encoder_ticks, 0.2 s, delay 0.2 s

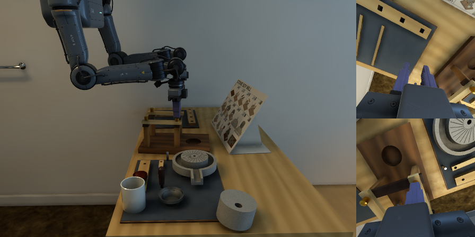R joints 2 1 -11 97 10 -99 16, 445 -189 178, 1 0 -100, -25 -97 0, 0. L joints 8 1 -18 94 18 -102 17, 465 149 200, 0 0 -100, 27 -96 0, 28. Torso joints 675. Base. Camera 438 -1277 528, 1 95 -32, 100 -1 -1
2075,2059,1921,3151,2156,927,2235,0,2142,2058,1838,3116,2251,887,2237,28,675,0,0,2048

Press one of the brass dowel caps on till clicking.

2074,2061,1920,3152,2156,922,2236,0,2142,2059,1837,3119,2251,883,2237,28,673,0,0,2048
